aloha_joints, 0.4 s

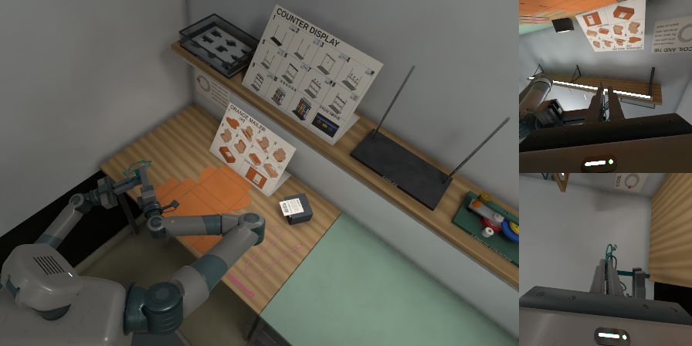R joints 65 40 -93 135 -26 -73 0, 631 -59 1142, 93 37 0, 0 0 -100, 5. L joints 23 19 -31 92 126 -37 -89, 651 -27 1047, 36 -90 25, 93 37 0, 12. Torso joints 790. Base. Camera -154 -392 2308, 57 -10 -82, -1 -99 11
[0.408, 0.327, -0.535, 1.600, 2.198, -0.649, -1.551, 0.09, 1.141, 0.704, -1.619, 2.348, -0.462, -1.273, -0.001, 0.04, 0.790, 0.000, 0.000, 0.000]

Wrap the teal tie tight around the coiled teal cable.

[0.576, 0.534, -0.802, 1.743, 2.011, -0.429, -1.187, 0.07, 1.140, 0.705, -1.618, 2.349, -0.464, -1.272, 0.000, 0.00, 0.790, 0.000, 0.000, 0.000]
